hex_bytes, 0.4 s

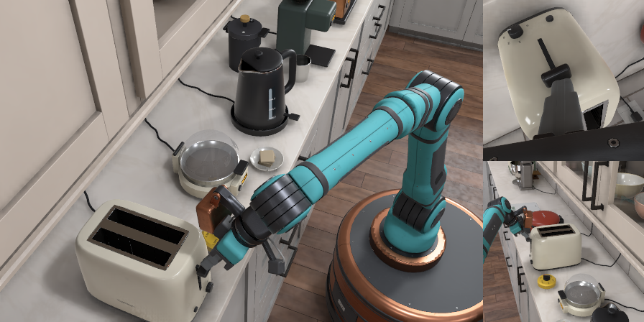R -62 872 582, -59 81 1, -38 -26 -89, 0. Camera 1059, 0 71 70, 100 0 0

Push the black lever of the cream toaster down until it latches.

9217689B3800800800FFF
